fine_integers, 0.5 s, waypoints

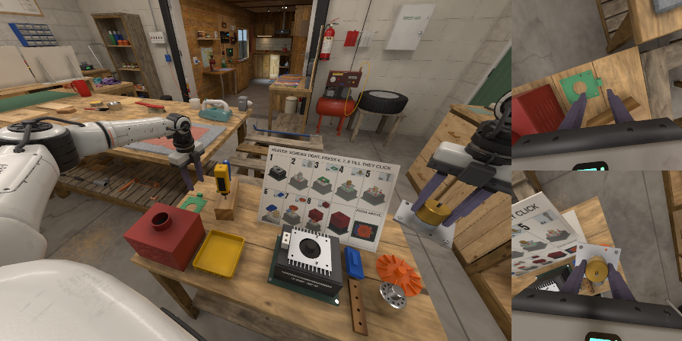R 586 -212 238, 0 0 -100, -32 -95 0, 49. L 496 513 99, 1 0 -100, 100 3 1, 50. Base. Camera 147 41 576, 70 38 -61, 47 -88 0
58595,-21188,23845,30960,-5039,0,4938,49559,51311,9908,21883,22488,71,4990,0,0,0

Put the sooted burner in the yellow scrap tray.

58570,-21172,24012,30958,-5038,22,3941,42716,43763,14931,24925,19116,-23,4990,1,0,10
